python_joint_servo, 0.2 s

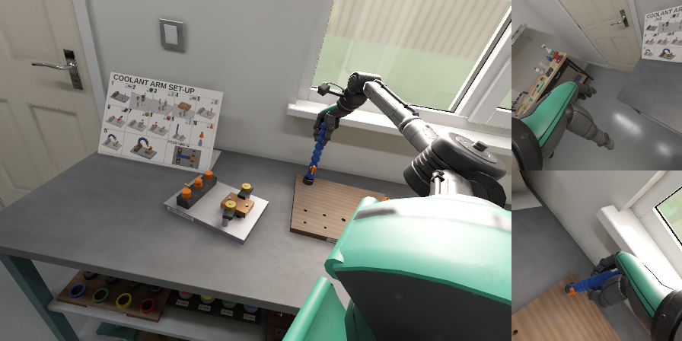R joints 102 97 -77 56 82 -70 -1, 348 -798 195, -8 6 -100, 75 -66 -10, 23, tips 15 26 124, 24 65 125, 6 63 125, -10 41 57, -22 42 51. L joints 122 -4 -48 55 50 -112 45, 555 -38 488, 0 0 -100, -100 0 0, 96, tips 15 12 123, 21 -106 124, 4 -106 125, -13 -107 122, -28 -104 102. Torso joints 199. Base. Head -53 26. Camera 136 -74 487, 45 -72 -53, -79 -60 14
right.servo_j([1.779, 1.691, -1.352, 0.971, 1.433, -1.223, -0.018])
right.gripper.move(0.023)
right.move_thumb(0.015, 0.026, 0.124)
right.move_index(0.024, 0.065, 0.125)
right.move_middle(0.006, 0.063, 0.125)
right.move_ring(-0.010, 0.041, 0.057)
right.move_little(-0.022, 0.042, 0.051)
left.servo_j([2.123, -0.069, -0.844, 0.955, 0.869, -1.957, 0.777])
left.gripper.move(0.096)
left.move_thumb(0.015, 0.012, 0.123)
left.move_index(0.021, -0.106, 0.124)
left.move_middle(0.004, -0.106, 0.125)
left.move_ring(-0.013, -0.107, 0.122)
left.move_little(-0.028, -0.104, 0.102)
torso.move(0.199)
base.move(0.000, 0.000, 0.000)
head.move(-0.932, 0.460)

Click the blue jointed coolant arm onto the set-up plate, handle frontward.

right.servo_j([1.794, 1.688, -1.290, 1.039, 1.363, -1.299, 0.057])
right.gripper.move(0.008)
right.move_thumb(0.016, 0.041, 0.120)
right.move_index(0.023, 0.057, 0.123)
right.move_middle(0.005, 0.056, 0.122)
right.move_ring(-0.010, 0.042, 0.056)
right.move_little(-0.021, 0.041, 0.051)
left.servo_j([2.122, -0.068, -0.844, 0.957, 0.869, -1.957, 0.777])
